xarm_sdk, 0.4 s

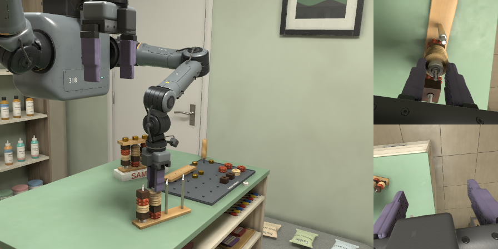R 511 -428 515, 0 0 -100, 0 -100 0, 94. L 369 -8 125, 0 0 -100, 91 -41 0, 31. Base. Camera 926 -977 563, -41 89 -20, 90 43 4
right.set_servo_cartesian([510.6, -428.1, 515.0, 180.0, 0.0, 0.0])
right.set_gripper_position(850)
left.set_servo_cartesian([368.9, -7.6, 124.7, -179.9, 0.0, 65.6])
left.set_gripper_position(278)
base.move(0.0, 0.0, 0.0)

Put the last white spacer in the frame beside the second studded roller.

left.set_servo_cartesian([368.9, -6.3, 146.2, -179.9, 0.0, 65.4])
base.move(-0.2, -0.2, 0.0)
